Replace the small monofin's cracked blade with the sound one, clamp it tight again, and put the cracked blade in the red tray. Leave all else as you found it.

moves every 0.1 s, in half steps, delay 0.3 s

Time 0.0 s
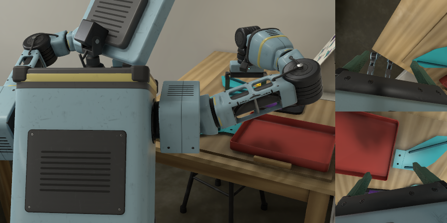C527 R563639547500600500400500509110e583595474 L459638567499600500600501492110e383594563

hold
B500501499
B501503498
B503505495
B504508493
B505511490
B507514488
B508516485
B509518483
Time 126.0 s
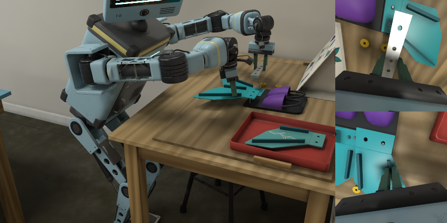C527 R565662606520598499494500400007e500610552 L603656661500600499411500547032e561611724

R498504499
hold
hold
hold
R500506500
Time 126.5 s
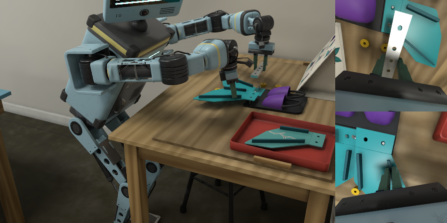C527 R565665606520598499494500400007e500612552 L603656661500600499411500547032e561611724

R500516500
R499520502
R499516502
R500512500
R500512500
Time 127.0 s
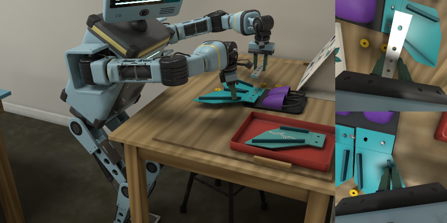C527 R565667606520598499494500400007e500613552 L603656661500600499411500547032e561611724

R498510499
R498508499
R500504500
hold
hold
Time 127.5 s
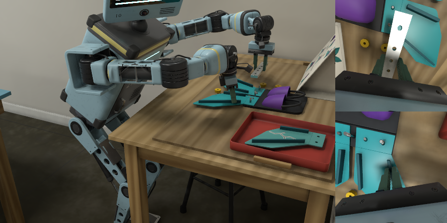C527 R565671606520598499494500400007e500615552 L603656660500600499411500547032e561611724

R500500500500500500527
hold
hold
hold
R500484500499500502500e501486504
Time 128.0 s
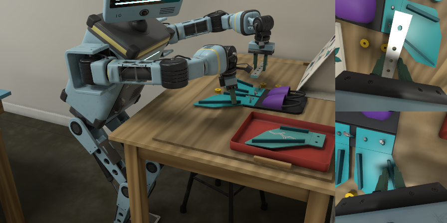C527 R565671606521598499494500400024e500615551 L603656661500600499411500547032e561611724

R500456500501500504500e501470509
R495430496500500506500
R485414489499500508500
R465424473501500509540 L492500485
R440454452501500509540 L479502457
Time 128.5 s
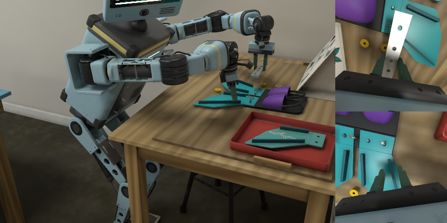C527 R565665606519598499494500400034e500612552 L603656661500600500411500547032e561611724

R424480438499500510540e459484427 L463506428502500501500
R419492433501500511540e452488423 L454506411
R417500434501500511540 L453510408
R417502434501500511526 L455516415
R418502437501500511500 L461522428
